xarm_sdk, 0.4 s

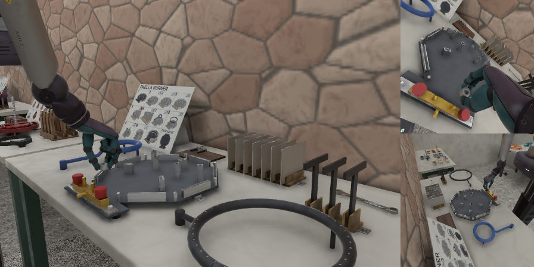R 259 -171 930, 1 0 -100, 95 33 1, 15, tips 14 31 124, 24 61 125, 6 62 125, -11 43 56, -22 42 51. Base. Camera 157 -1024 1189, 41 89 -22, 91 -42 -2
arm.set_servo_cartesian([259.3, -171.0, 930.5, 179.6, 0.3, 109.0])
arm.set_gripper_position(132)
arm.move_thumb(14.0, 31.4, 123.7)
arm.move_index(24.0, 60.8, 125.3)
arm.move_middle(5.6, 61.8, 125.2)
arm.move_ring(-10.5, 42.6, 55.6)
arm.move_little(-21.9, 41.6, 51.0)
base.move(0.0, 0.0, 0.0)

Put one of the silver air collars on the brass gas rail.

arm.set_servo_cartesian([227.5, -186.0, 908.5, 180.0, -0.2, 108.2])
arm.set_gripper_position(2)
arm.move_thumb(14.9, 40.0, 121.8)
arm.move_index(22.9, 56.7, 124.2)
arm.move_middle(5.6, 56.7, 123.1)
arm.move_ring(-10.8, 42.9, 55.2)
arm.move_little(-21.4, 41.6, 51.1)
